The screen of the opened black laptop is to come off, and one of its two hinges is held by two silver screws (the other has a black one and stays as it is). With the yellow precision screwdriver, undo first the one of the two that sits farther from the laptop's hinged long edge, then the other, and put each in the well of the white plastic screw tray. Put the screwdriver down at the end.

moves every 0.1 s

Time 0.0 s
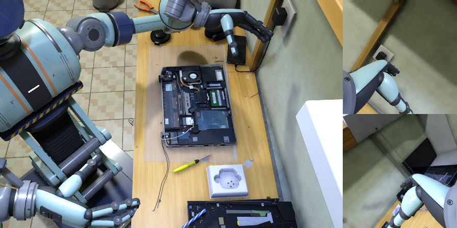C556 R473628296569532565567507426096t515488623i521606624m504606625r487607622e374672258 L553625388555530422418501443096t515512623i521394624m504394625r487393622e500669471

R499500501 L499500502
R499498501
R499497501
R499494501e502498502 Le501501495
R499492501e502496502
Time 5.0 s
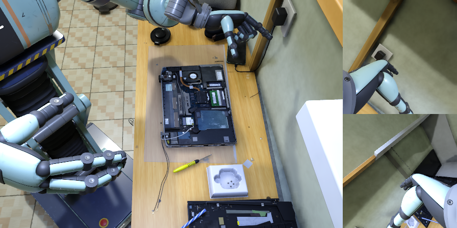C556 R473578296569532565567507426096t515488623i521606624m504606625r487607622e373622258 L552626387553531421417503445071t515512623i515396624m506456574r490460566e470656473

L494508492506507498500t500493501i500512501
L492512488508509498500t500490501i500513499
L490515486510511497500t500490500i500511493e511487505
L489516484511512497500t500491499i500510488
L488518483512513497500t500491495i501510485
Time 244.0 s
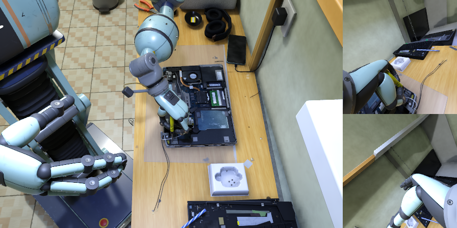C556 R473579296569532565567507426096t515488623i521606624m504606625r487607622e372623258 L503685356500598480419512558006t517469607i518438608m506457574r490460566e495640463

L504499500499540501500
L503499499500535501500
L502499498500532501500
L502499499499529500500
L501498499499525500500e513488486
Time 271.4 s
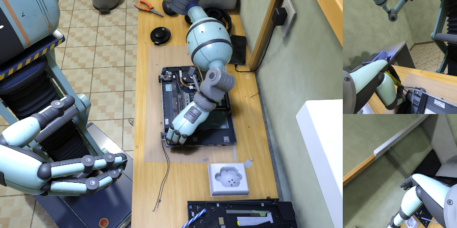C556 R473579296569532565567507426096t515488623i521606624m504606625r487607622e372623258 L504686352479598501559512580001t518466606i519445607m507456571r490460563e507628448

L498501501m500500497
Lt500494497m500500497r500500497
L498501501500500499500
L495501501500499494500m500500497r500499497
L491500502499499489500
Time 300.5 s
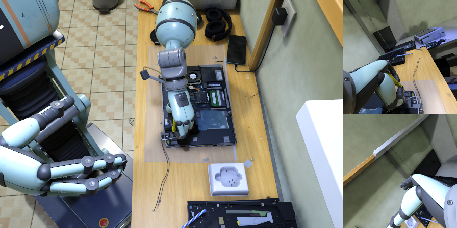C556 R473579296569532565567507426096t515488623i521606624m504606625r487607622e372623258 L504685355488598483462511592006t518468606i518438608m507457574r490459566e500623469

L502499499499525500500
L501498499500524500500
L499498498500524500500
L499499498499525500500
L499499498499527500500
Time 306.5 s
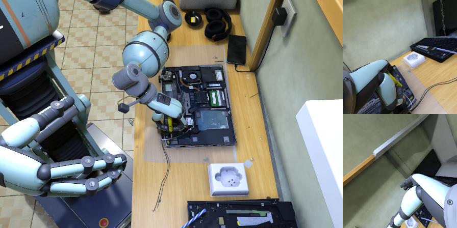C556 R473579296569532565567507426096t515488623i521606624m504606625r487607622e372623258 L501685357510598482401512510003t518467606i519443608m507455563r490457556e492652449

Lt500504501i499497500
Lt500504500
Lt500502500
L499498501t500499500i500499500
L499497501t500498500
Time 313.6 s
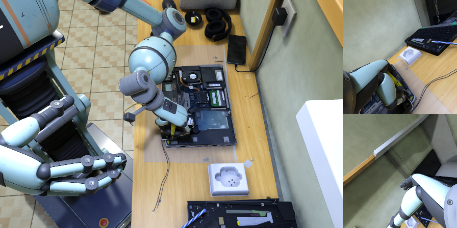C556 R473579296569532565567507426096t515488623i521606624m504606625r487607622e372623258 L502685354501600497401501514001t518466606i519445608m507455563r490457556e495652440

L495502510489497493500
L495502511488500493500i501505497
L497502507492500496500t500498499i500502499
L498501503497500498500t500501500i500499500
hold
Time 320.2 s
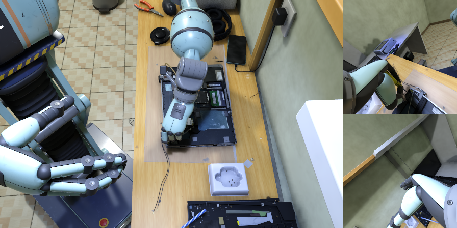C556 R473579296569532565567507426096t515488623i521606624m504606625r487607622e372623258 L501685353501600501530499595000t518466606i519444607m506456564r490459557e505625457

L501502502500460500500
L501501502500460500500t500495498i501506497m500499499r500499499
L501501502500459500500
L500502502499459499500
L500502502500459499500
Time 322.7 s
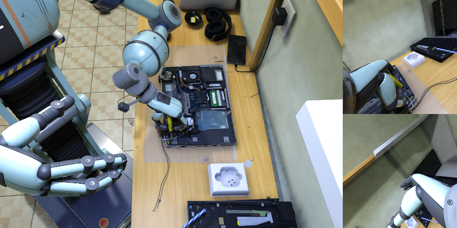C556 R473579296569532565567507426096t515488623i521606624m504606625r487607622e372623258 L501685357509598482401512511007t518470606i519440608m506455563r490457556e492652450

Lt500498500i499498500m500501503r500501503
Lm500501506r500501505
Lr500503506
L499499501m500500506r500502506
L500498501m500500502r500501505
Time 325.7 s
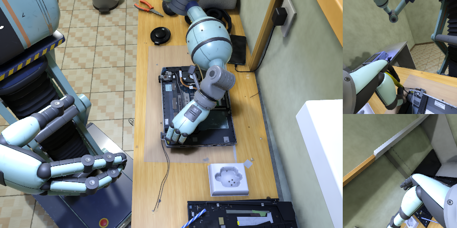C556 R473579296569532565567507426096t515488623i521606624m504606625r487607622e373623258 L504684352478598500559513580006t518468606i518438608m506456574r490460566e507629449

L499501501
L499501502
L499501502t500499500i500501500
L499500501t500495500i501504500
Li501505500
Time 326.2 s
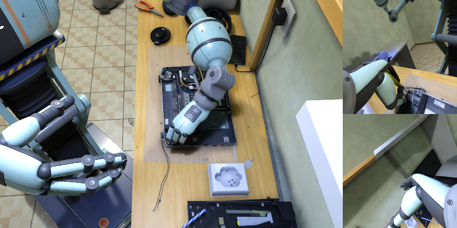C556 R473579296569532565567507426096t515488623i521606624m504606625r487607622e373623258 L504685353478598500559513580004t518467606i518439608m506456574r490460566e507630449

Li501505500
Lt500502500i500505500
Lt500502499i500501499
L498500501t500499498i500502498m500500499r500500499
L499501501t501494497i501503497m500500497r500500497
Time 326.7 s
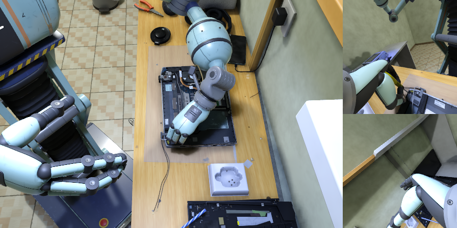C556 R473579296569532565567507426096t515488623i521606624m504606625r487607622e373623258 L504685352479598500559513580002t518467606i519444607m506456574r490460566e507630449

L499501501i501504498
L499501501t501494498i501505498m500500497r500500497
L499501501t500494498m500500497r500500497
Lm500500497
L498501501501500499500m500500497r500500497
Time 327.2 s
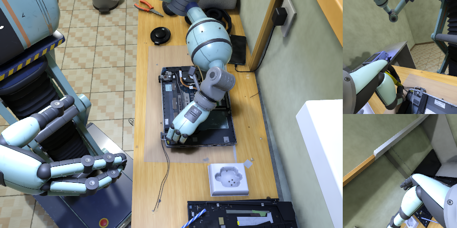C556 R473579296569532565567507426096t515488623i521606624m504606625r487607622e373623258 L504685352479598500559512580000t518465606i519444607m506456569r490460561e507630448

L495501501501500495500m500500497r500499497
L491501501500500489500
L490501502500500486500m500500497r500499498
L490501502500499486500
L493502501501486490500m500500497r500499498
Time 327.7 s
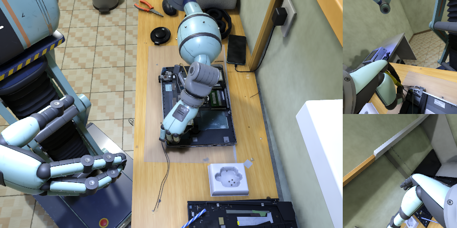C556 R473579296569532565567507426096t515488623i521606624m504606625r487607622e373623258 L501685352499600501557500582000t517465606i519444607m506456565r490459557e507627451

L498502501501470496500
L501502502500462499500
L501502502500460500500m500499499r500499499
L501502502500460500500
L501502502500460500500
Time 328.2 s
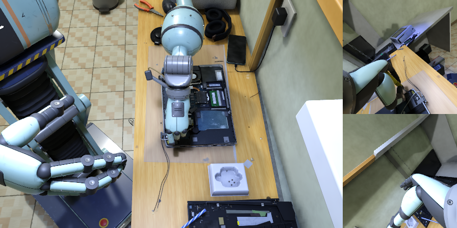C556 R473579296569532565567507426096t515488623i521606624m504606625r487607622e373623258 L502685352500600502491498600001t517465606i519444607m506455563r490457555e504626459

L501502502500459500500
L501502503499459500500
L500501503499459499500
L500502503500459499500
L500502503500460500500
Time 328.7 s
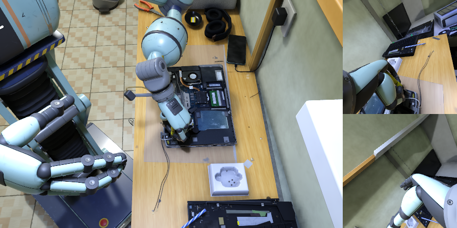C556 R473579296569532565567507426096t515488623i521606624m504606625r487607622e373623258 L503685353499600500424499565001t517465606i519444607m506455563r490457555e501638454

L500501503500460500500
L500501502501460499500
L499502503500462499500
L497502505495476497500
L496502508490491495500
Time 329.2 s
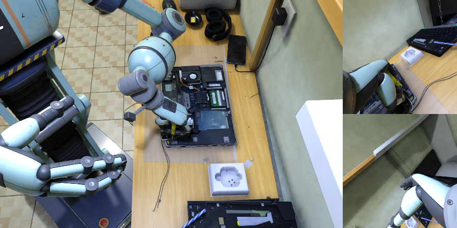C556 R473579295569531565567507426096t515488623i521606624m504606625r487607622e373623258 L502685354502600495401502513001t517465606i519444607m506455563r490457555e495652440

L495502510488498493500
L495502509489500493500t501496498i500504498
L497502506493500496500t500499499i500501499
Lt499500500i500499500
Lt499501500
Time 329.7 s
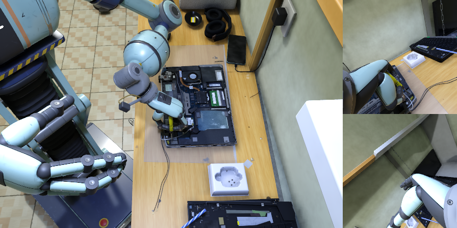C556 R473579296569532565567507426096t515488623i521606624m504606625r487607622e373623258 L501685357509598481401511511001t517465606i519443607m506455563r490457555e492652450

Lt500502500i500499500
Lt500502500i500499500
L499501501t500503500i500497500
Lt500503500
L499500500t500502500
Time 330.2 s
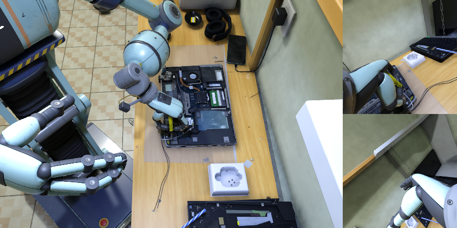C556 R473579296569532565567507426096t515488623i521606624m504606625r487607622e373623258 L501685357509598481401511511007t517469606i519440607m506455563r490457555e492652450

Lt500499500
hold
hold
hold
L499499501500499499500
L499498502500502499500
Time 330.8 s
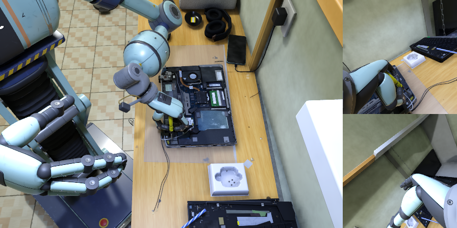C556 R473579296569532565567507426096t515488623i521606624m504606625r487607622e373623258 L501685357509598482401511510005t517468606i519440607m506455563r490457555e492652449

L501499502500518499500
L503500501500535499500
L504500501500542500500e511457537
L504499501499543501500e509458530
L503499500499540501500
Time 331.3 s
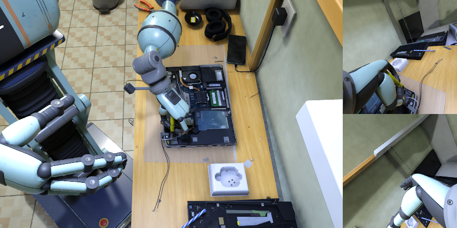C556 R473579296569532565567507426096t515488623i521606624m504606625r487607622e373623258 L503685357498598480425512565005t517468606i519440607m506455563r490457555e497633466

L503499498499535501500
L503499498499532500500i499499500m500501505r500502504
L503499499499529500500i499498500m500502507r500503506
L502499499499526500500t500500501m500502507r500502508
L501498499500525500500m500500505
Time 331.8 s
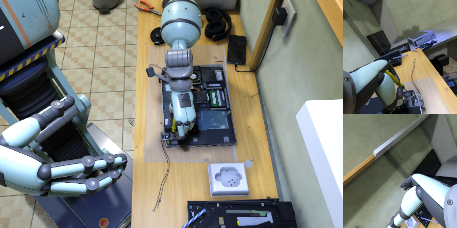C556 R473579296569532565567507426096t515488623i521606624m504606625r487607622e373623258 L504685355487598484473512596005t517468606i518438607m506457569r490460561e501621468

L500498498500524500500m500500502
L499499497500525501500m500499502
L498499497500526501500m500500502r500500501
L498498497499527500500
L498498497499532500500m500500502r500500502e507527464
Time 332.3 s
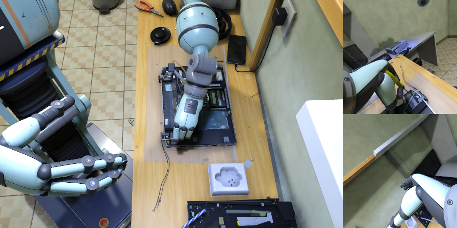C556 R473579296569532565567507426096t515488623i521606624m504606625r487607622e373623258 L505685354480598492520512597006t517468607i518438607m506457573r490460564e505622461

L497499497500540500500
L497499497500533500500
L499498498499515500500
hold
hold
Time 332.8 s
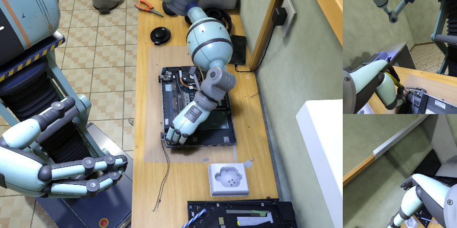C556 R473579295569532565567507426096t515488623i521606624m504606625r487607622e373623258 L504685352478598500559513580006t517468607i518438607m506457574r490460566e507630449

L498499502
hold
hold
L499500501
L499501502
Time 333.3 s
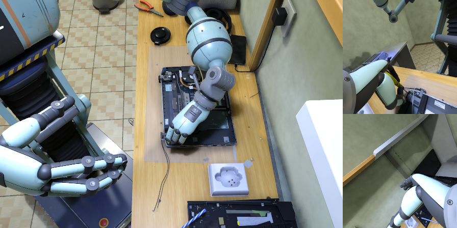C556 R473579296569532565567507426096t515488623i521606624m504606625r487607622e373623258 L504685352478598500559513580006t517468607i518438607m506457574r490460566e507629449

L499501502
L499501501
Lt500496500i500504501
Lt500495500
Li500505500
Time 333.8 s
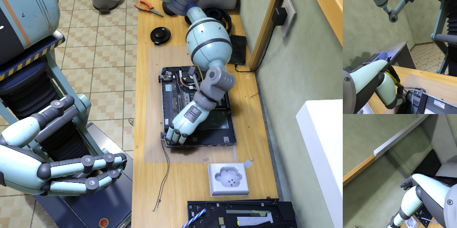C556 R473579296569532565567507426096t515488623i521606624m504606625r487607622e373623258 L504685353478598500559513580003t517466607i518440608m506457574r490460566e507630449

Lt501502499i501506499
Li501506499
Lt500502499
L499500501t500498499i500500499
L499501501t500494498i500501499m500500498r500500498
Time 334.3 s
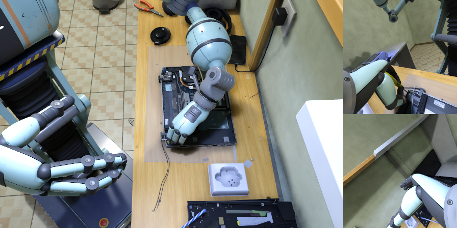C556 R473579296569532565567507426096t515488623i521606624m504606625r487607622e373623258 L504685353478598500559513580002t518468606i519446608m506457574r490460566e507630449

L499501501t501492497i501503498m500500497r500500497
L499501501i501504498
Li501505497m500500497r500500497
Lm500500497r500500497
L495501500501500495500m500500497
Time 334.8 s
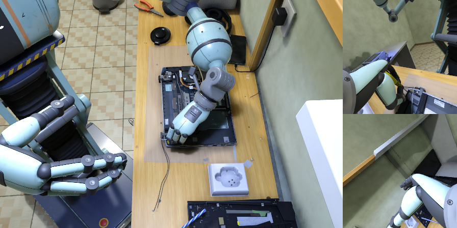C556 R473579296569532565567507426096t515488623i521606624m504606625r487607622e373623258 L504686353478598500559513580000t518466606i519445607m507457570r490460562e507630449

L491501500501500489500m500500497r500500497
L489501501500500486500
L489501502500499486500m500500497r500499497
L492502502500488490500
L497502501500472496500m500500497r500499498
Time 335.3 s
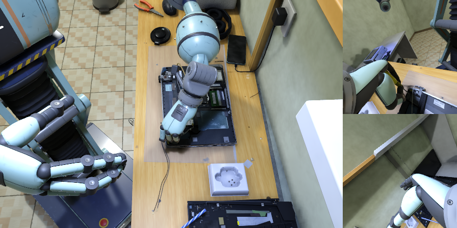C556 R473579296569532565567507426096t515488623i521606624m504606625r487607622e373623258 L501685353500600501554499584000t518466606i519445607m507457565r490459558e507627453

L500502501500462499500
L500501502500459500500
L500502502500460500500m500499499r500499499
L500502501500460500500
L501502502499459500500
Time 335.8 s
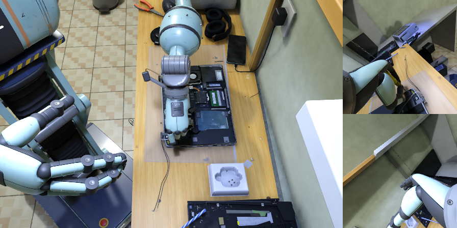C556 R473579296569532565567507426096t515488623i521606624m504606625r487607622e373623258 L502685353500600502484498599001t518466606i519444607m507456563r490458556e503627460

L501501502499459500500
L501501502500460500500
L500502502500460499500
L500502502500459499500
L500501502500459499500
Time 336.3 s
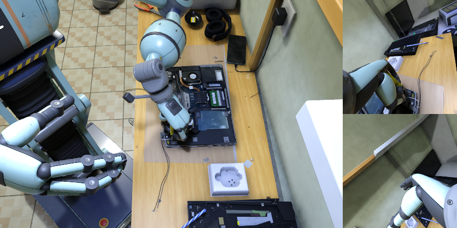C556 R473579296569532565567507426096t515488623i521606624m504606625r487607622e373623258 L502685353499600501420499561001t518466606i519445607m507456563r490457556e500641451

L500501503500460499500
L500501503499462499500
L498502505495475498500
L496502507491490495500
L496502509489497493500
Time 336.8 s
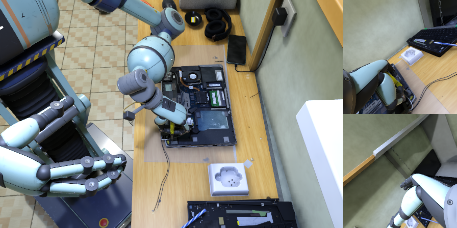C556 R473579295569531565567507426096t515488623i521606624m504606625r487607622e373623258 L502685355502600493401503513001t518466606i519445607m507456563r490457556e494653443

L496502510488499493500t500496498i501505498
L497502507492500495500t500498499i500502499
Lt500501500i500499500
hold
Lt500501500i500499500
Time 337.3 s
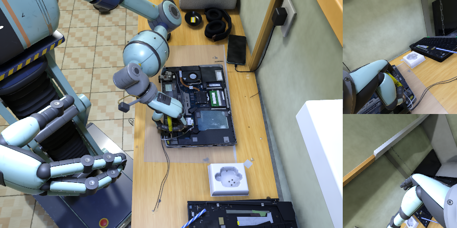C556 R473579296569532565567507426096t515488623i521606624m504606625r487607622e373623258 L501685357509598481401511511002t518467606i519444607m507456563r490457556e492652450

Lt500501500i500499500
Lt500503500i500497500
L499500501t500504500
hold
L499499500t499500500i499497500m500501503r500501503
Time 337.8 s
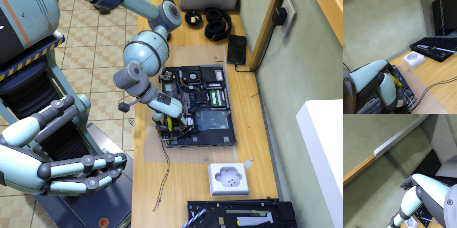C556 R473579296569532565567507426096t515488623i521606624m504606625r487607622e373623258 L501685357509598482401511511007t518470606i519441607m507456563r490457556e492652450

L499498501t500498500m500501506r500501505
L499498501t500497500r500501505
Lm500500506r500501506
Lm500500506r500501505
Lr500501504
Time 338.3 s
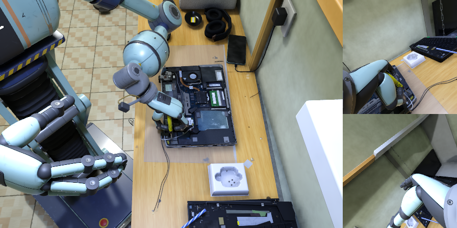C556 R473579296569532565567507426096t515488623i521606624m504606625r487607622e373623258 L501685357509598482401511511006t518468606i518438607m507457571r490459564e492652449

L499499501
L499498501
L500497501499501499500
L502498501499515499500
L504500501500533500500
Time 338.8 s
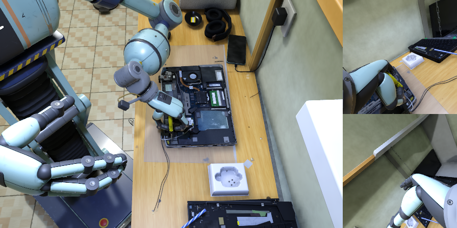C556 R473579296569532565567507426096t515488623i521606624m504606625r487607622e373623258 L502684356508598480403512520005t518468606i518438607m507457574r490460565e493649453

L504500501500542500500e510459538
L504499501500544500500e509459530
L503499500500541501500
L503499499499536501500
L503499498499532501500
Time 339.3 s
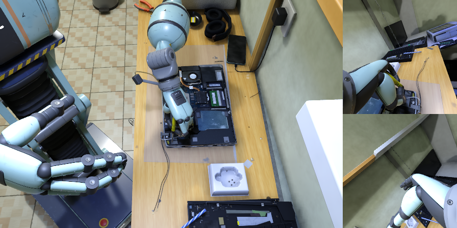C556 R473579296569532565567507426096t515488623i521606624m504606625r487607622e373623258 L503685356492598481444511582005t518468606i518438607m507457574r490460565e498627469

L502499498499529500500
L501498499499526500500
L501498499500525500500
L500499498500525500500
L499499497499526501500
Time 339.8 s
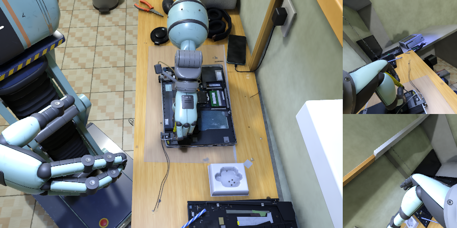C556 R473579296569532565567507426096t515488623i521606624m504606625r487607622e373623258 L505684355484598487491511599005t518468606i518438607m507457574r490460565e502620466

L499499497499527501500
L498498497500528500500
L498498497500533500500e508527461
L498498496499540500500
L497499497499532500500
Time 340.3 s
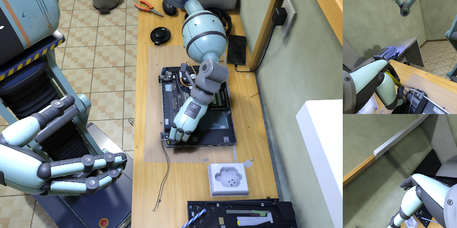C556 R473579296569532565567507426096t515488623i521606624m504606625r487607622e373623258 L504684353478598498549512587005t518468606i518438607m507457574r490460565e506629452

hold
hold
L498499503
L498499502500500500500
L499500501
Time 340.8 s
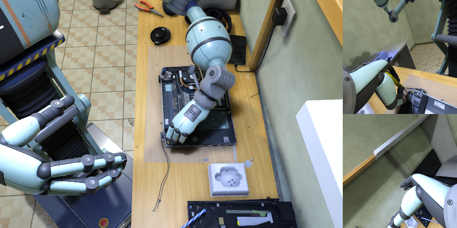C556 R473579296569532565567507426096t515488623i521606624m504606625r487607622e373623258 L504684353478598500559513580005t518468606i518438607m507457574r490460565e507630449

L500501500
L500501501
L499501502
L498501502t500498500i500502500
Lt500495500i501504500
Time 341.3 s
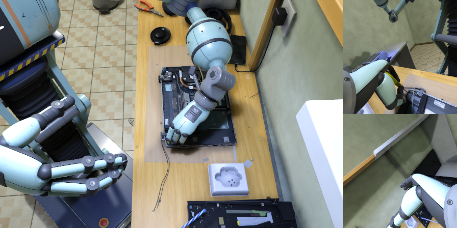C556 R473579296569532565567507426096t515488623i521606624m504606625r487607622e373623258 L504685353478598501559513580005t518468606i518438607m507457574r490460565e507630449

hold
Lt500501500i501505500
Li500504501
Li500504501
L499500501t500498499i500500499
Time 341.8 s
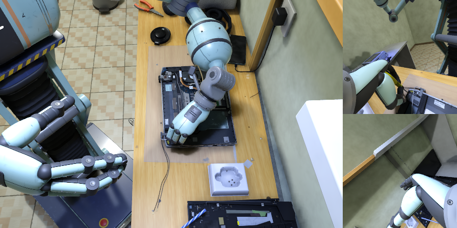C556 R473579296569532565567507426096t515488623i521606624m504606625r487607622e373623258 L504685353478598501559513580002t518468607i519444608m507457574r490460565e507630449

Lt500495498i500501498m500500498r500500498
L499501501t501493497i501503497m500500497r500500497
Lm500500497
Lt500494498i501505498m500500497r500500497
L499500501m500500497r500500497
